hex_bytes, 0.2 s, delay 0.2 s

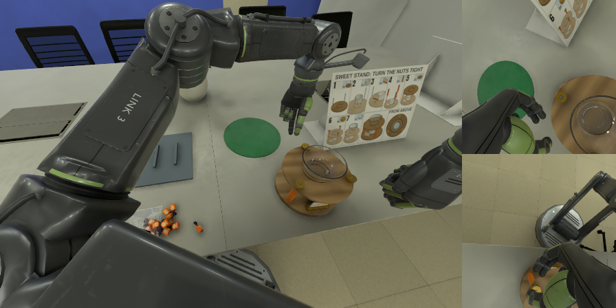R 377 311 174, 23 78 58, -29 63 -72, 28, tips 15 25 124, 24 69 125, 7 68 125, -10 40 66, -21 39 60. L 196 318 355, -14 77 -63, -19 -64 -74, 29, tips 15 -22 124, 24 -67 125, 6 -67 125, -10 -40 66, -21 -39 59. Base. Head 20 50. Camera 512, 0 77 64, 100 0 0

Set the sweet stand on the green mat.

7A58DC8AA91B559589B4B8008008008008008008008008008008008008008008007C070D8786E2A545CFB4C7F97EC804800800800800800800800800800800800800800800800800800
